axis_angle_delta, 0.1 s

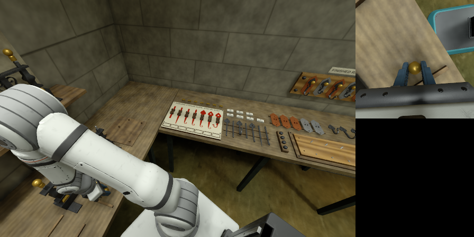R 408 144 32, -1 -25 -97, -100 6 0, 26. Base. Camera -22 89 774, 48 -53 -70, -74 -67 0

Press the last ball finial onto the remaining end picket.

position: 0.0 0.0 0.9; rotation: 0.30 -0.68 0.67 0.1; gripper: 0.0
base: 0.0 0.0 0.0
